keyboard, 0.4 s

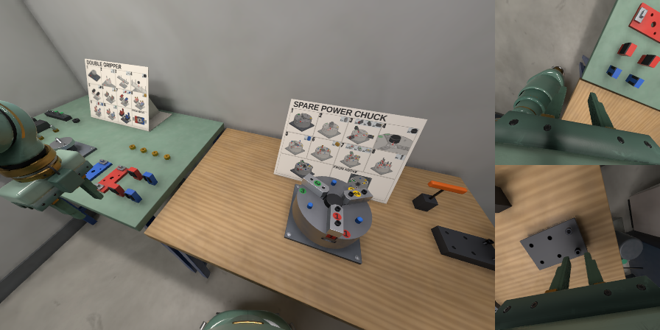R 677 463 123, -1 100 -1, 88 0 -48, 26. L -373 340 199, 0 100 -1, 18 0 98, 42. Base. Camera 537, 0 72 69, 100 0 0

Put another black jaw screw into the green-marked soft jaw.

R> d2 f6 w1
